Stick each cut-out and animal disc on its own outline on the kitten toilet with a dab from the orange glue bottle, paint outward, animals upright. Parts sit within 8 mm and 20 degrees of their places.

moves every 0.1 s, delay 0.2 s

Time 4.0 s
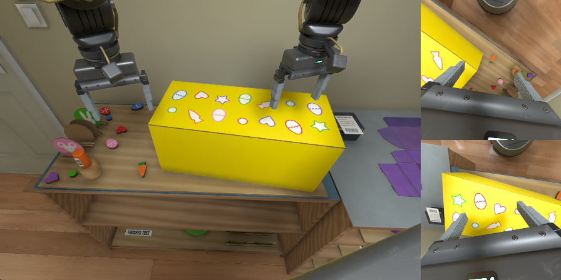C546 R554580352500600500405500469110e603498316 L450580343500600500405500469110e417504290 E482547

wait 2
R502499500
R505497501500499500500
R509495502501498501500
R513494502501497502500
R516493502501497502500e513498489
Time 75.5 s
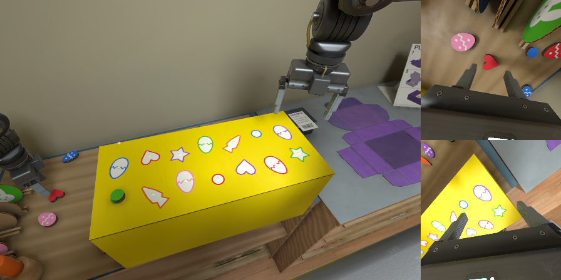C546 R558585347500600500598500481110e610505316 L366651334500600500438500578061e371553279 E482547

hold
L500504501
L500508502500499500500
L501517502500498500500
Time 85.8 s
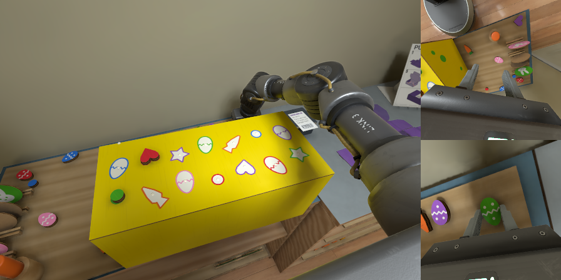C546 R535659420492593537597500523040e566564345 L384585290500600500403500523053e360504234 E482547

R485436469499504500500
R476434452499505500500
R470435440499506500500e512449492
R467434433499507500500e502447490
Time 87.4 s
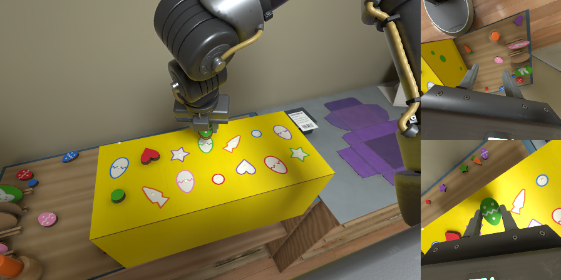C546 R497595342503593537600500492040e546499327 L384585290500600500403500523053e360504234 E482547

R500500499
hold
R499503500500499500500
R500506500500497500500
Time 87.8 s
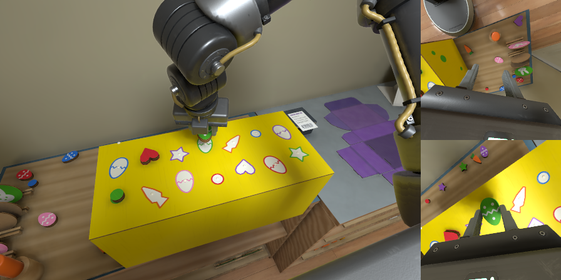C546 R497595342503593537600500492040e545499328 L384585290500600500403500523053e360504234 E482547

R500513499500496500500
R501522499
R500524499
R500518500
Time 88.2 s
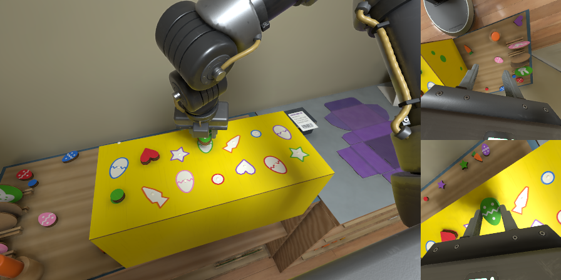C546 R497600341502593537600500496040e544503330 L384585290500600500403500523053e360504234 E482547

R500509500
hold
R501502499500499500510
hold
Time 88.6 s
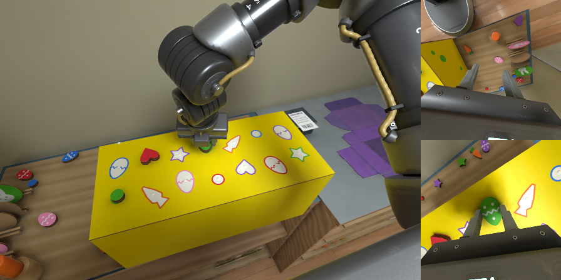C546 R497605341501593537600500496040e543506331 L384585290500600500403500523053e360504234 E482547

hold
hold
hold
R500499500
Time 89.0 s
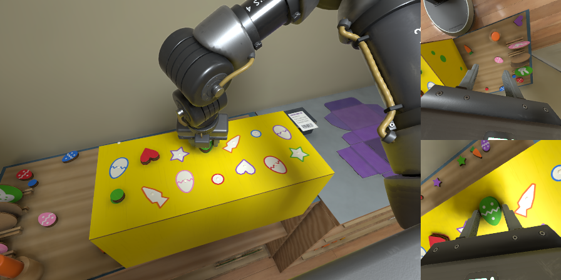C546 R497606341501593537600500497050e543507332 L384585290500600500403500523053e360504234 E482547

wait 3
R500495500 L504505501500502500533
R502487500500501500500 L508513502501504500500
R510472501499503500500e518479490 L518530503502510499500
R522459502496506500500e535471486 L528546504503516498500
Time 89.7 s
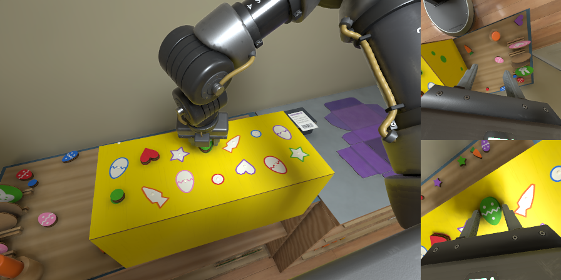C546 R497603341501593537600500497050e544505331 L386588290500600501403500525071e360505235 E482547

R541454503493511501500e556472486 L536556504504520498500e492533530
R557459505490516502500e568475483 L539559505505522498500
R567474506488518503500e571484483 L541560506505522497500
R569487506487519503500e571498487 L541561506505522496500
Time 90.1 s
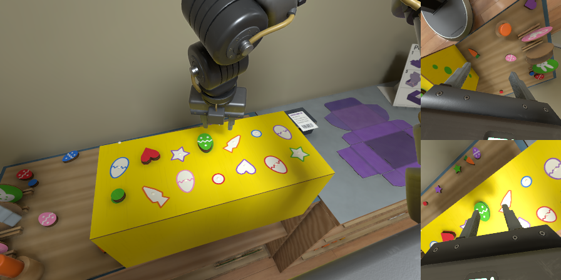C546 R512586343505596529598500483050e564494325 L399609292503600505413500549086e358516247 E482547

R568497505488519503500e569511491 L539561506505522496500
R567500506488520504500e568518489 L538563505504522496500
R564501506489519505500e563521487 L532560504504518497500
R557502505491516505500e553520486 L524553503503513497500e505551521
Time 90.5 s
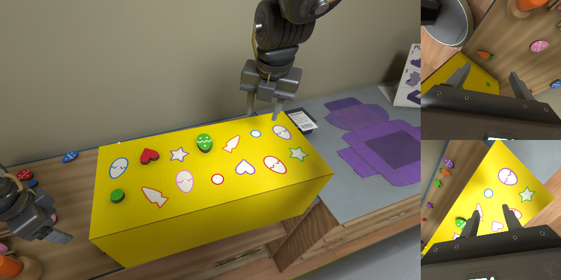C546 R539583345504599511590501457050e593496320 L414634294510599509432501573086e361533263 E482547

R541504503494511503500 L513538501502508498500e501544509
R522506501496507501500 L504522500e499529502
R507504500 L499509500e499512500
R501502500 Le499505499
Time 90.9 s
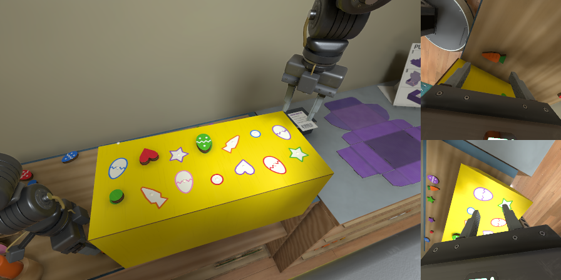C546 R556585346500600500581500442050e609503315 L421650295514599510442500582086e361549269 E482547

hold
hold
hold
hold
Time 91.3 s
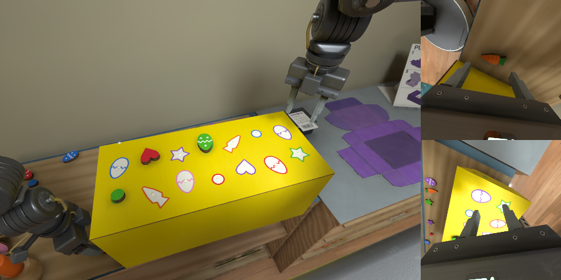C546 R557585346500600500581500441050e609504316 L421651295514598510442500581086e362551268 E482547

L498504500500501500500
L497508500
L497517500500501500500
L498524500
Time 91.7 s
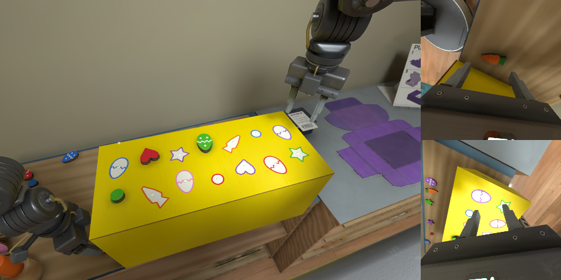C546 R557585346500600500581500441050e609504316 L421652295514598510443500582086e362552268 E482547

L499529500
L500528500
L500521500
L500511500
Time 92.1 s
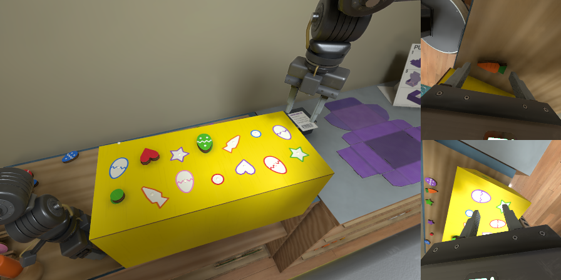C546 R557585346500600500581500441050e609504316 L420663295514598510443500582086e362560268 E482547

L501504500
L501501500
hold
L500499501500500500478
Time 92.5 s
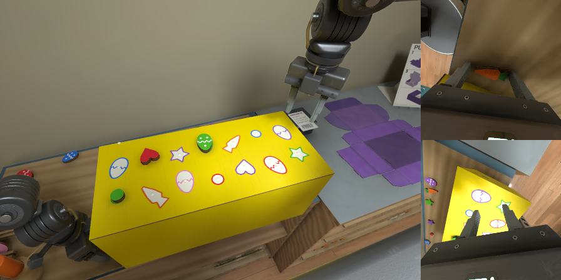C546 R557585346500600500581500441050e609504316 L420666295514598510443500582086e362563269 E482547

L500500500
hold
hold
hold
hold
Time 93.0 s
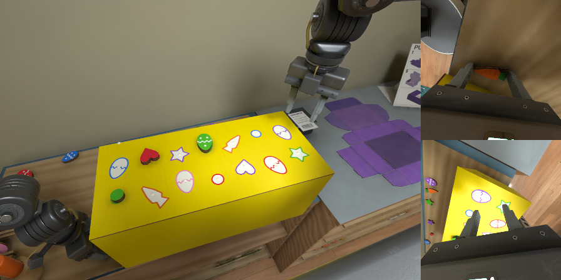C546 R557585346500600500581500441050e609504316 L420666295514598510443500582068e362563269 E482547

hold
L500500500500500500495
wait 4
L500494500e500491502
L500486500e500485502
L500469500
L500454499
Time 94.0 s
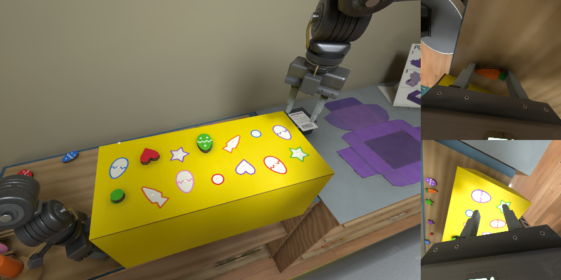C546 R557585346500600500581500441050e609504316 L420664295515598510443500582067e363560269 E482547

L500442500
L500439500
L500437500e499450489
L502437500499502500500e502449488
